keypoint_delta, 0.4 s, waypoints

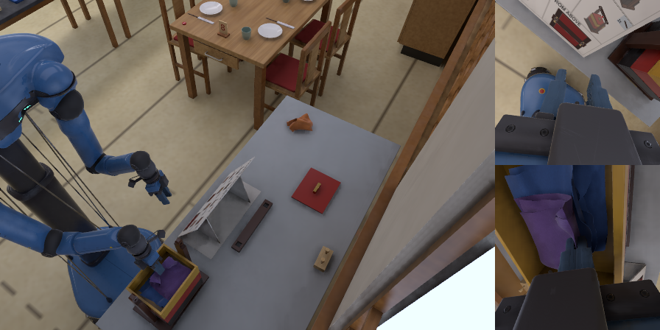R -336 1331 454, 30 93 -20, -78 37 51, 3. L -340 1290 743, 29 94 -18, -6 -17 -98, 31. Base. Camera 1531, 0 82 58, 100 0 0

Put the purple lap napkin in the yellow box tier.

R501504498494504507500500502 L500500500 B500500500
